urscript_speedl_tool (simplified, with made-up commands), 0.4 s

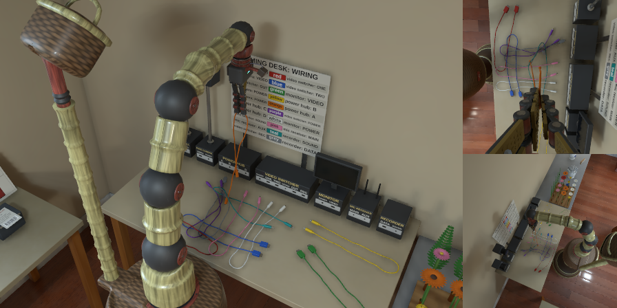R 24 898 1374, 0 100 0, 46 0 89, 3. Base. Camera 2271, -1 63 78, 100 1 0

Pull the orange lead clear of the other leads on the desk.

speedl(in_tool([0.000, 0.000, 0.000, 0.00, 0.00, 0.00]), a=5)
rq_move(255)
set_base([0.000, 0.000, 0.000])
